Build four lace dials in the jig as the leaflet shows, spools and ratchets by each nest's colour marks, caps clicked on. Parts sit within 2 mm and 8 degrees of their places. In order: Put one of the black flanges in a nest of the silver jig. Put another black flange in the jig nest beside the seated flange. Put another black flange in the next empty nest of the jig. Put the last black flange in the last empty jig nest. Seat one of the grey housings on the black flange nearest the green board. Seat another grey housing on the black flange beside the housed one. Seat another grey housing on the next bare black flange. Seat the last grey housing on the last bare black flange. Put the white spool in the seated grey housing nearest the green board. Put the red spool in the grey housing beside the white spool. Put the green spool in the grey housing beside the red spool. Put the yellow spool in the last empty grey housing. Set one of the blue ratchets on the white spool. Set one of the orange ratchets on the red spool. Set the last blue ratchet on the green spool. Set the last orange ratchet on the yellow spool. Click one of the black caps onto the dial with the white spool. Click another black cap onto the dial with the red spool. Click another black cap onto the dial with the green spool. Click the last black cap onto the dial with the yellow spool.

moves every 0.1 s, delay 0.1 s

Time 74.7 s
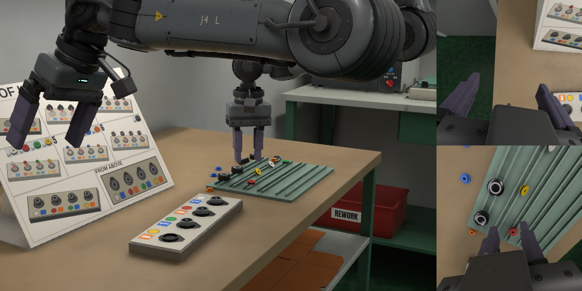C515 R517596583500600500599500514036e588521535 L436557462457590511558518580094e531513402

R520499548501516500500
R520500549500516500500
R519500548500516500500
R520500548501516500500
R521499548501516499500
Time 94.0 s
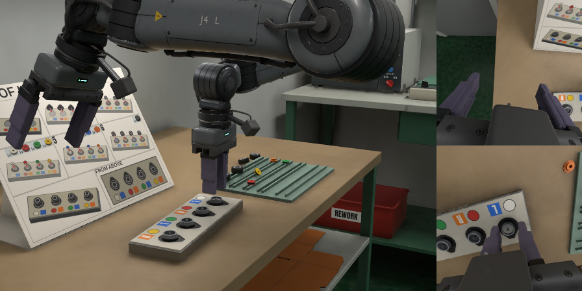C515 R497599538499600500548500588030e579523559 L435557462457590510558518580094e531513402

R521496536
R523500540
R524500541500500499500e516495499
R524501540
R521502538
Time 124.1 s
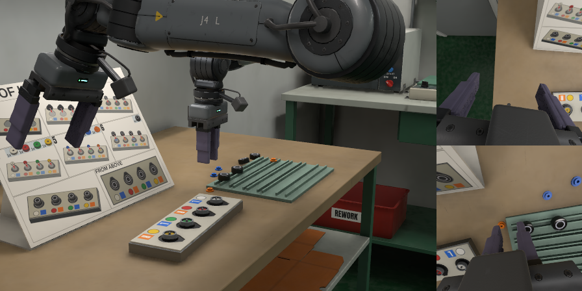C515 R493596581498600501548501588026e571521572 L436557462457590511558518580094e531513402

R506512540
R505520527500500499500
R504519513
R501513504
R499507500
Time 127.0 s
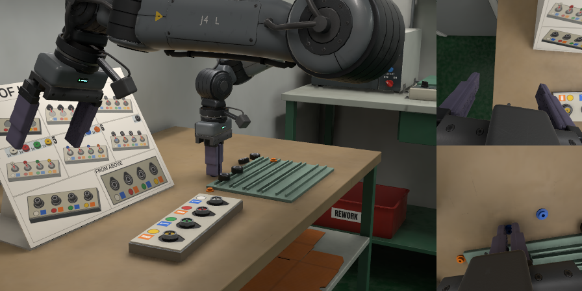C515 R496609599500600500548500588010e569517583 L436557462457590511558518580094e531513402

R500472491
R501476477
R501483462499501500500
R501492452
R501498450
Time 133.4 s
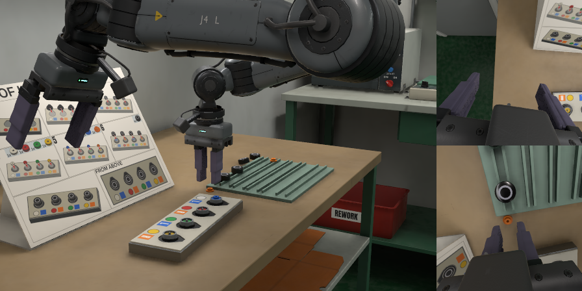C515 R493605569500600501588500452026e577524550 L436557462457590511558518580094e531513402

R500510501
R500509500
R500507500
R500504500
hold
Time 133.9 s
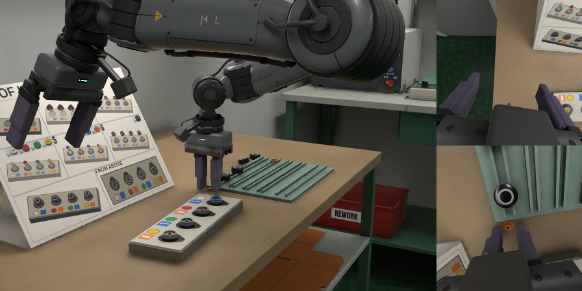C515 R493610569500600501588500452026e576524552 L436557462457590510558518580094e531513402

hold
hold
R499500500500500500474
hold
R500500500
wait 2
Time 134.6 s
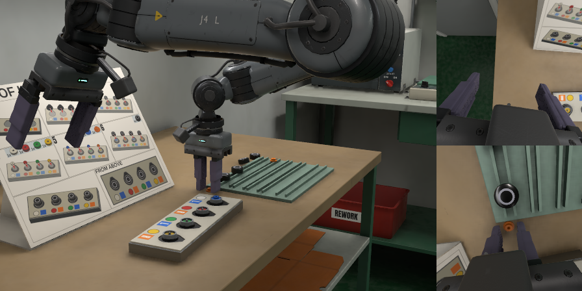C515 R493610569500600501588500452026e576524552 L435557462457590511558518580094e531513402

hold
hold
hold
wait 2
R500494500
R500487499500499500500
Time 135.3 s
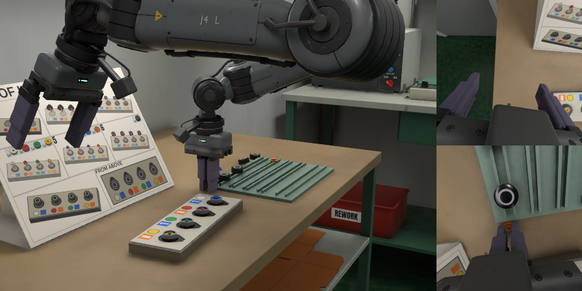C515 R493610569500600501588500452010e576524552 L436557462457590511558518580094e531513402

R500479497500493500500
R500473493500487500500
R500475479500480500500
R499482464500475500500
R498491455500474499500
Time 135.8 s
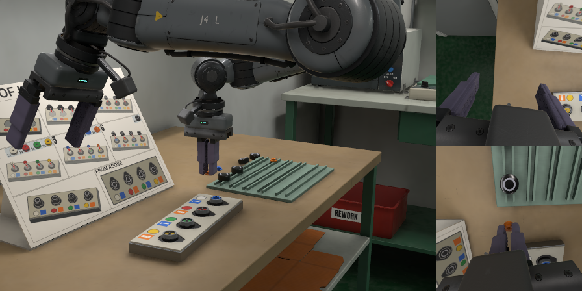C515 R493599565499600501595501470010e579524548 L436557462457590511558518580094e531513402

R498498453500474499500
R497500453500473500500
R498500452499473500500
R498500452499474500500e486502508
R499500454499476500500
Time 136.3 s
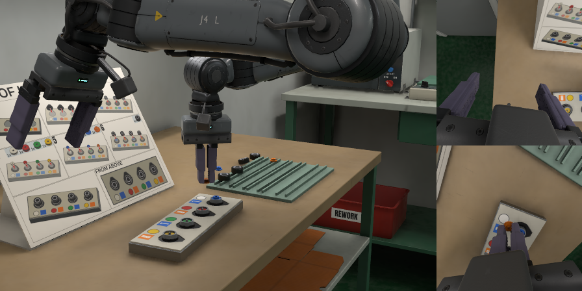C515 R493596539500600501598500521010e578524553 L436557462457590510558518580094e531513402

R499502463500479500500
R499504469500483500500
R499505482500491500500
R499505493
R500504498
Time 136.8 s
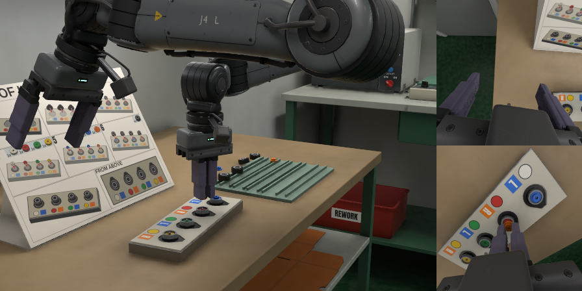C515 R492598520499600501585500553010e570525556 L435557462457590510558518580094e531513402

R500503498499500500500
hold
R500500500
hold
hold
R500504500
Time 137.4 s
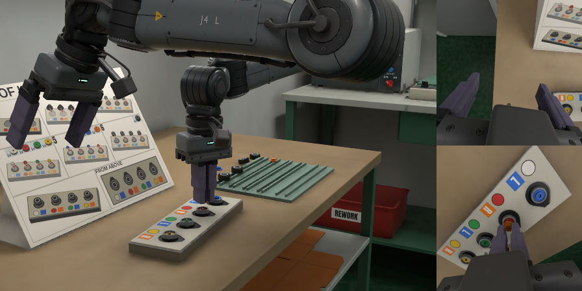C515 R492599519499600500584501553010e569525556 L436557462457590511558518580094e531513402

R501508500
R501508500
R500506500
R499504500
R500503500
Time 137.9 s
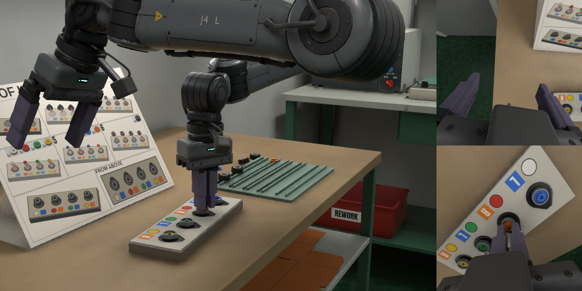C515 R492602519499600500585501553010e568525558 L436557462457590511558518580094e531513402

hold
hold
hold
R500499500500500500516
hold
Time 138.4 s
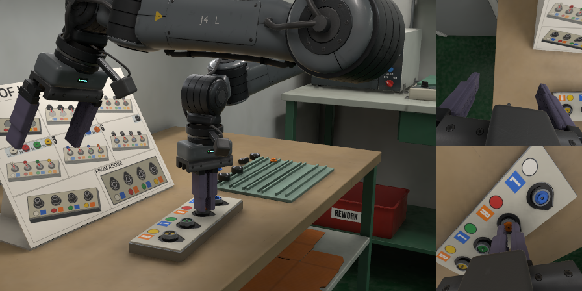C515 R492603519499600500585501553010e568525558 L435557462457590511558518580094e531513402

hold
hold
hold
hold
hold
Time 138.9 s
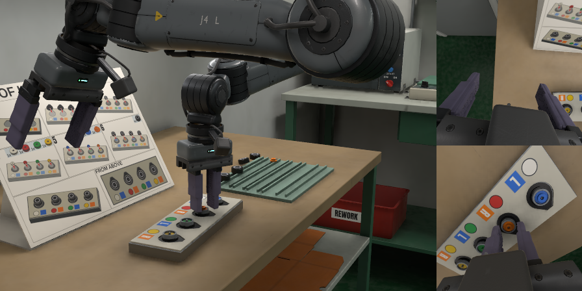C515 R492603519499600500585501553026e568525558 L436557462457590511558518580094e531513402

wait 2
R500493501
R500487504
R501486515500498500500
R502487529500495500500
R504493542501493499500
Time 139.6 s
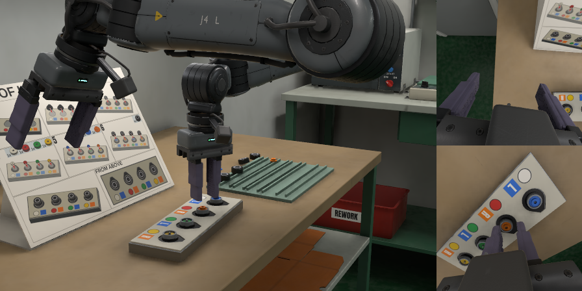C515 R493598524499600500583501555026e571525556 L435557462457590510558518580094e531513402

R505498549501493499500e509499502
R504500552500493500500e506499504
R504500553500492500500e503499504
R504500552500492500500
R504500552500492500500
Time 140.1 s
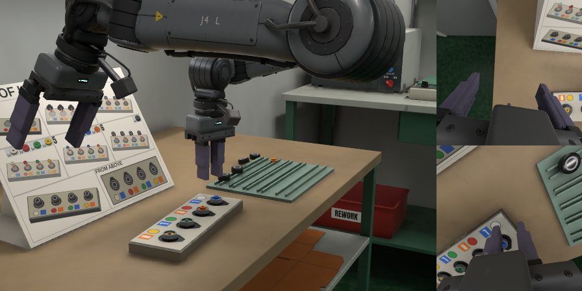C515 R495596552499600500574500567026e576524557 L436557462457590511558518580094e532513402

R504500552500493499500
R504500552501493499500e491498518
R504500551501492500500
R504500553500492500500
R504500553500493500500
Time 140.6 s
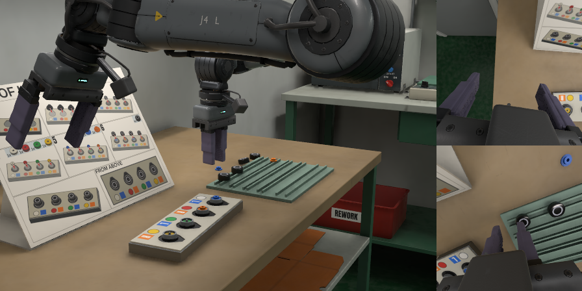C515 R497596581500600500563500577026e573523565 L436557462457590511558518580094e531513402

R504500552500493500500
R505501552500493499500
R504503549500493499500
R502511538500493500500
R502519525501494500500
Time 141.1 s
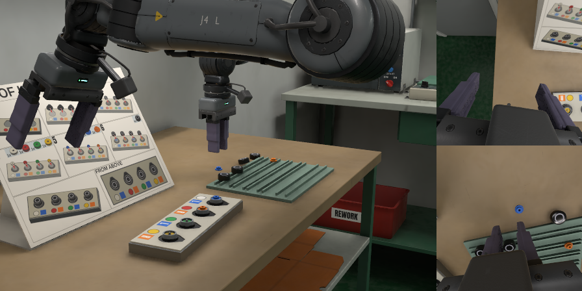C515 R498598609500600500552500585026e569517582 L435557462457590511558518580094e531513402

R502517513
R501512504
R500507500500500501500
R500504499
hold
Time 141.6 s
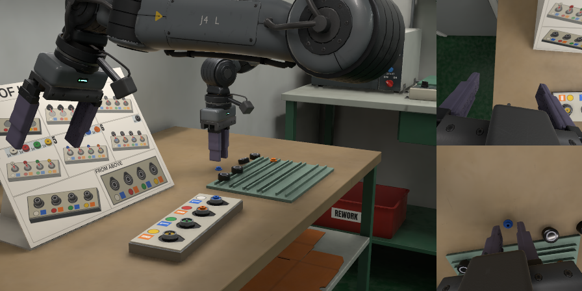C515 R499605614500600500548500588026e568515586 L436557462457590510558518580094e531513402

hold
hold
R500504498
R500509497
R500511498
R500509500
